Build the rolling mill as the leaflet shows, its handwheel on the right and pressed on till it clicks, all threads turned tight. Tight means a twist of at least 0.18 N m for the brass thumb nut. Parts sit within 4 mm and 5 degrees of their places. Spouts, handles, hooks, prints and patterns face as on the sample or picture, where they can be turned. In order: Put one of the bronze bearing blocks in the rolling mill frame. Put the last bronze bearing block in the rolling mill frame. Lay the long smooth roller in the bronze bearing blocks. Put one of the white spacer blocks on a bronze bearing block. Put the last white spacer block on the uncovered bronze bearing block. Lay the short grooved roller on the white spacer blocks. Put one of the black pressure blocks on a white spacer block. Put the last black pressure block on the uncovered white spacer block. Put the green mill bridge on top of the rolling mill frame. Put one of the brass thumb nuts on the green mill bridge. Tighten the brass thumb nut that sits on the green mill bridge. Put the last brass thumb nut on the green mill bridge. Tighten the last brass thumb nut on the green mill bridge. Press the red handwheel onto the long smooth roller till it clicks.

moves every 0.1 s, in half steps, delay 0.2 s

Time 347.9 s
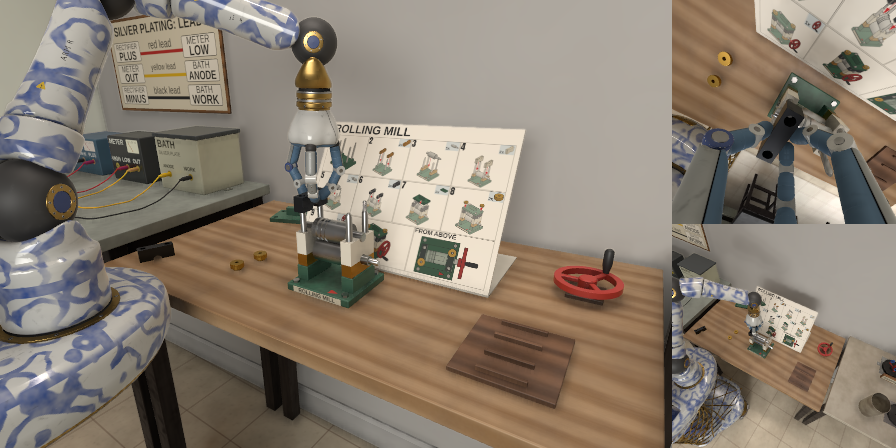C520 R488555441494600502582506443018t500477646i510510643m490510644e414469433

R498528500
R500512498
hold
hold
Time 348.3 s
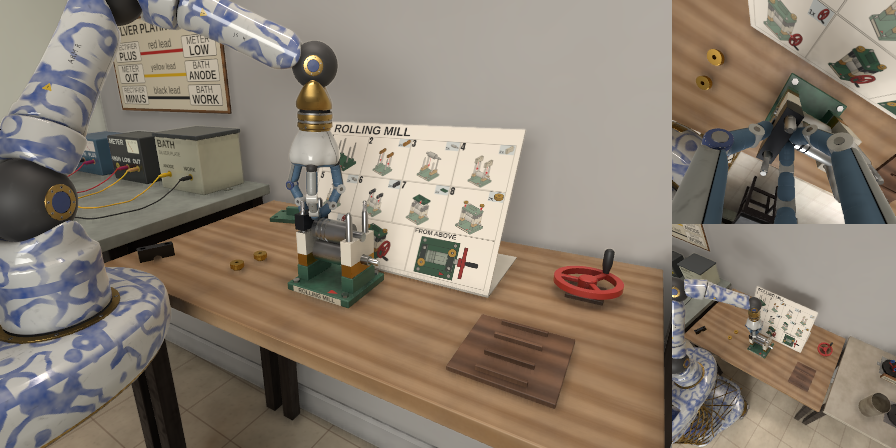C520 R488562441494600502582506443017t500477646i510509643m491509643e416471436

Rt500512495i497495498m503494498
R500506500t500509497i498496499m502496499
Rt500503499i499499500m501499500
Rt500499500i501500500m499500500
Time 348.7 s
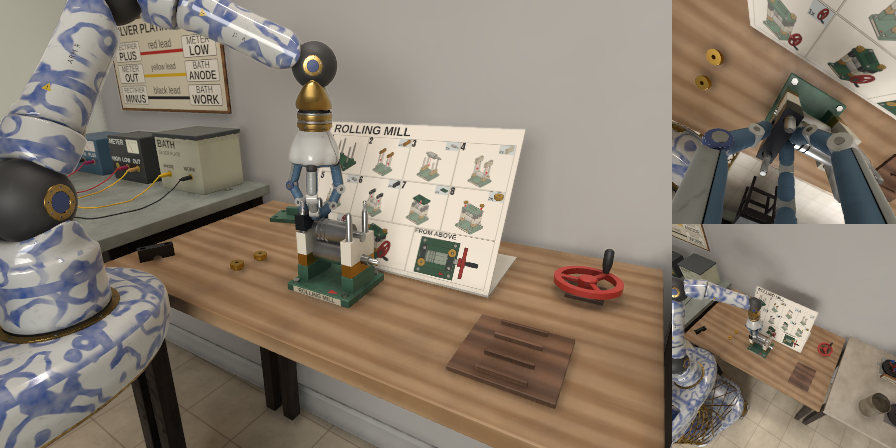C520 R488562441495600502582505443017t500477646i510509643m491509643e416471436

Ri501501500m498501500
R498504500t500499499i502501500
Rt500498499i503502500m496502501
Rt500494500i509504502m490504503
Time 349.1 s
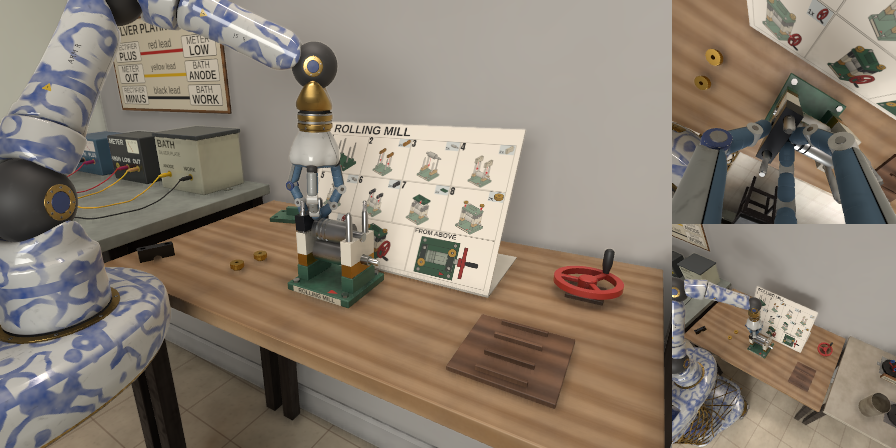C520 R488562441495600502582505443019t500475647i510509642m491509641e416471436

Rt500493501i515506504m483507505
Rt500496500i518507504m479508505
Rt500499500i509503503m479508505
Ri503501501m493502502
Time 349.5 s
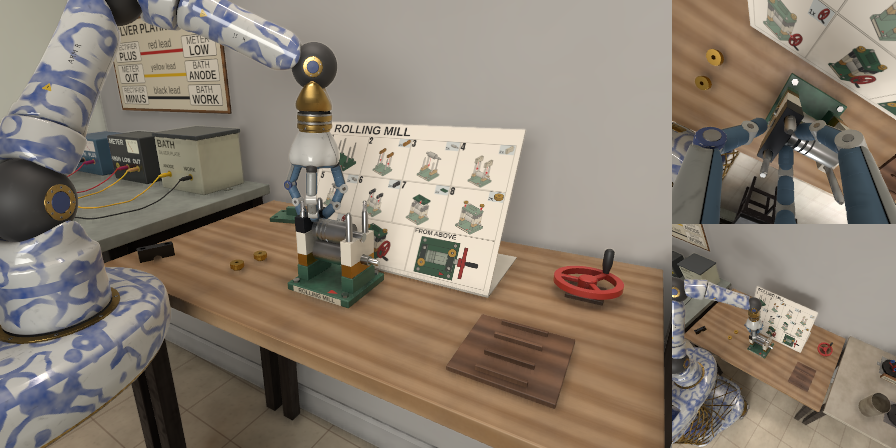C520 R488563441494600502582506443037t500469647i521514645m481513644e416471436

Rm501499500
R500500500
Rm504498500
Rm502499500
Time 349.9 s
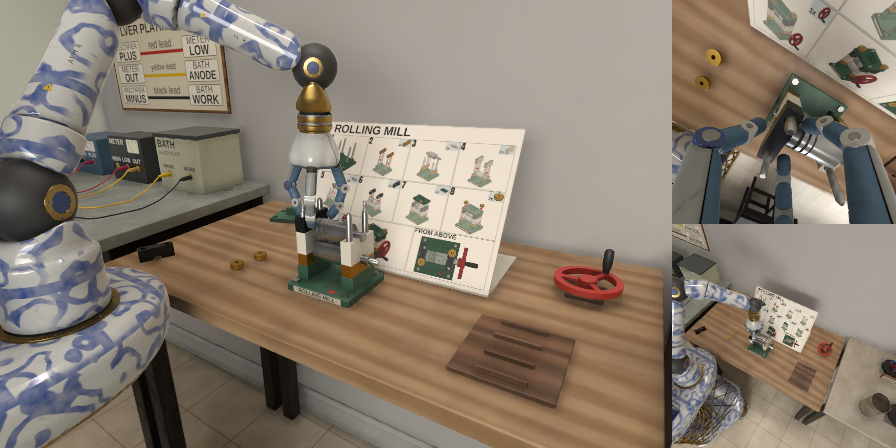C520 R488563441494600502582506443049t500469647i527516647m470517647e416471436

R500496500t500497500i503501500m498501500
R500482500t500492500i507504500m493504500
R500466502500494500500m494504500
R494448514502470500500
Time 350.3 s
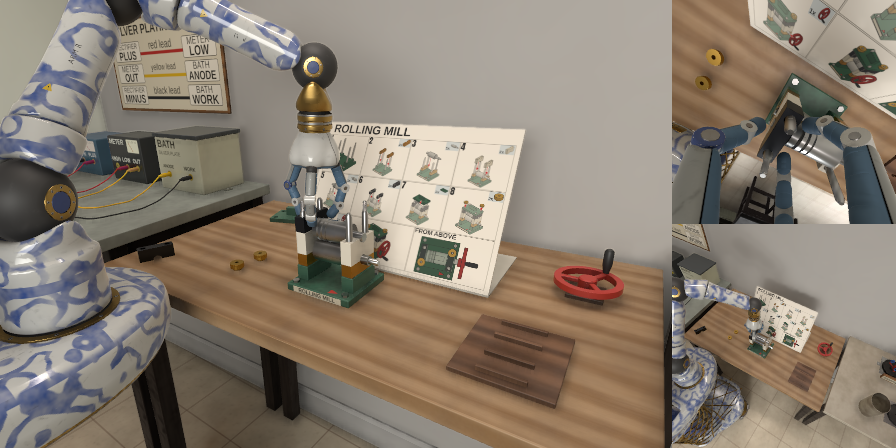C520 R488562441494600502582506443050t500467647i528516647m472516647e416471436

R485442530502444498500e477478474
R471462557502432498500e474484483
R460490577502428498500e476490492
R446512583504424498500e472492495
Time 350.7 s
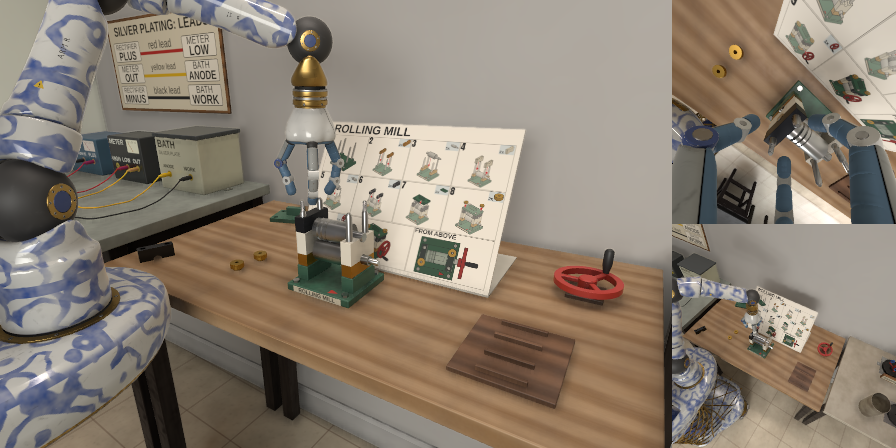C520 R486552446495600501595505468062t500461647i534520647m466520647e413467431

R429524575504424498500
R413530562504424498500
R405534548504424498500
R399534536502426500500
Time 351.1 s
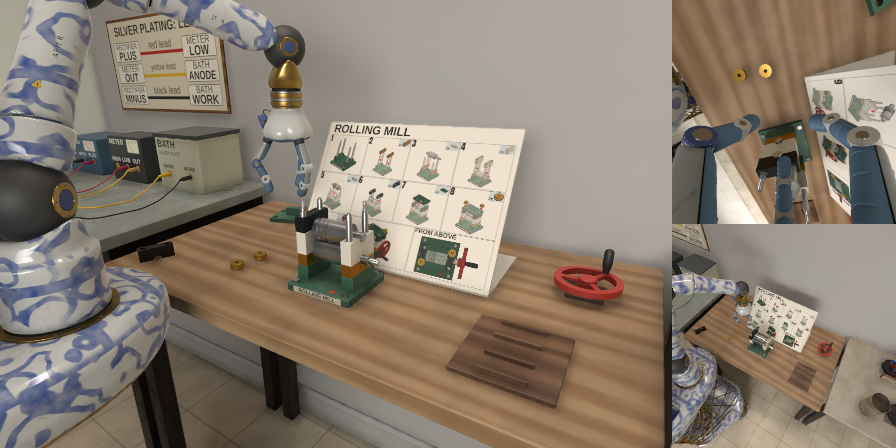C520 R473555462496600501597503523062t500461647i534520647m466520647e407465430

R393534530502426500500
R392534522502428498500
R390534518502426498500
R392532514502428500500
